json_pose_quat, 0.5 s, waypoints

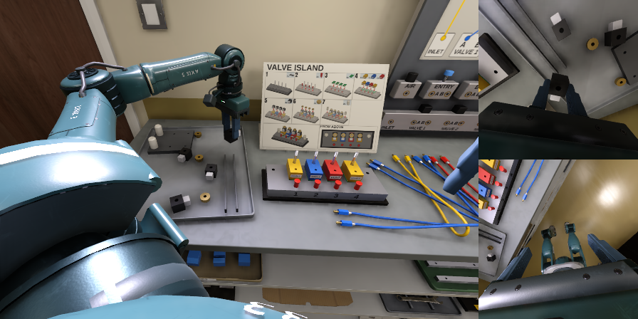R 349 -51 1206, 0 0 -100, 0 -100 0, 110. L 449 467 1015, 0 0 -100, 4 100 0, 31. Base. Head 46 40. Camera 89 61 1354, 54 55 -64, 72 -70 0
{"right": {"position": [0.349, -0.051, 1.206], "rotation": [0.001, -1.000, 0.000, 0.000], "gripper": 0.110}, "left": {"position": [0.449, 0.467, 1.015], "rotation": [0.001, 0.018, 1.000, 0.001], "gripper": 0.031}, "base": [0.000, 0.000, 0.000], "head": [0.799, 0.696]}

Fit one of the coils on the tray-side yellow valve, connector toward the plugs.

{"left": {"position": [0.476, 0.377, 1.044], "rotation": [0.000, 0.520, 0.854, 0.001], "gripper": 0.001}, "head": [0.797, 0.696]}
